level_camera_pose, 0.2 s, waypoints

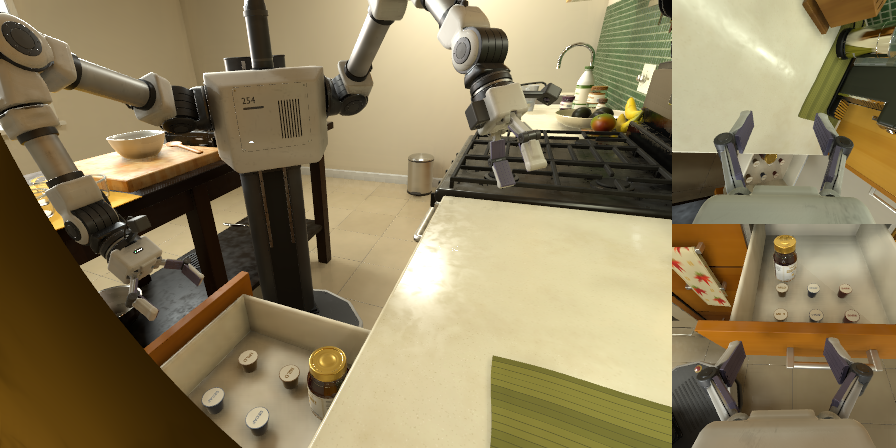R -305 376 512, 74 59 -32, -39 -2 -92, 96. L 276 177 519, 18 81 -57, 3 -58 -81, 76. Camera 514, -2 43 90, 100 6 0
R424594378574559468461498408096 L569544380518581443503442419076

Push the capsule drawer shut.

R423604382570563467458499409096
